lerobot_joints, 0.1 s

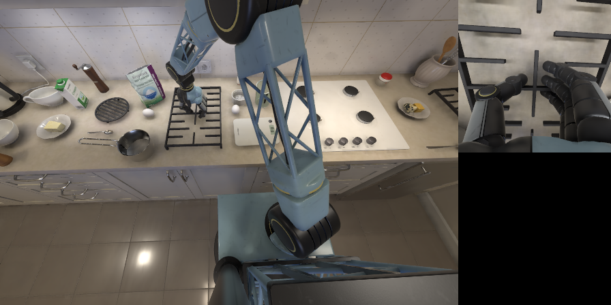R joints -28 34 6 103 -15 38 135, 653 347 31, 14 -3 -99, -2 -100 3, 27, tips 0 -26 176, 30 23 178, 0 23 178, -30 24 178. Torso joints 486. Base. Camera 6 200 713, 49 -2 -87, -5 -100 0
{"j1.pos": -27.9, "j2.pos": 33.6, "j3.pos": 6.3, "j4.pos": 103.3, "j5.pos": -15.2, "j6.pos": 38.4, "j7.pos": 135.3, "grip.pos": 17, "thumb_x.pos": 0.0, "thumb_y.pos": -26.4, "thumb_z.pos": 175.6, "index_x.pos": 30.3, "index_y.pos": 23.5, "index_z.pos": 178.1, "middle_x.pos": 0.0, "middle_y.pos": 23.5, "middle_z.pos": 178.2, "ring_x.pos": -30.3, "ring_y.pos": 23.9, "ring_z.pos": 178.0, "t1.pos": 485.9, "forward.pos": 0.0, "left.pos": 0.0, "turn_left.pos": 0.0}

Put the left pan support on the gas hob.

{"j1.pos": -28.1, "j2.pos": 33.5, "j3.pos": 6.3, "j4.pos": 103.5, "j5.pos": -15.5, "j6.pos": 38.4, "j7.pos": 135.3, "grip.pos": 12, "thumb_x.pos": 0.0, "thumb_y.pos": -22.6, "thumb_z.pos": 175.6, "index_x.pos": 30.3, "index_y.pos": 19.2, "index_z.pos": 178.1, "middle_x.pos": 0.0, "middle_y.pos": 19.1, "middle_z.pos": 178.2, "ring_x.pos": -30.3, "ring_y.pos": 19.7, "ring_z.pos": 178.0, "t1.pos": 485.8, "forward.pos": 0.0, "left.pos": 0.0, "turn_left.pos": 0.0}
